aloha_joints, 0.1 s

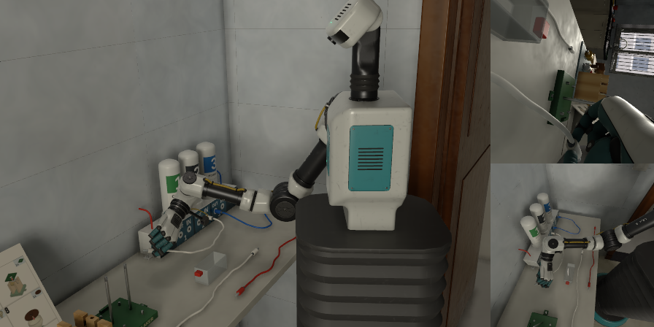R joints 25 10 80 63 -78 -129, 588 -140 917, 74 28 -62, -35 94 0, 3, tips 18 34 106, 18 59 108, 7 45 62, -10 43 55, -22 42 51. Torso joints 435. Base. Camera 149 1141 1646, 10 -94 -33, -99 -10 -4
[0.444, 0.166, 1.403, 1.099, -1.366, -2.248, 0.03, 0.018, 0.034, 0.106, 0.018, 0.059, 0.108, 0.007, 0.045, 0.062, -0.010, 0.043, 0.055, -0.022, 0.042, 0.051, 0.435, 0.000, 0.000, 0.000]

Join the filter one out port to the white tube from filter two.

[0.395, 0.241, 1.564, 1.144, -1.312, -2.130, 0.00, 0.019, 0.044, 0.101, 0.021, 0.048, 0.101, 0.007, 0.045, 0.063, -0.010, 0.043, 0.055, -0.022, 0.042, 0.051, 0.435, 0.000, 0.000, 0.000]
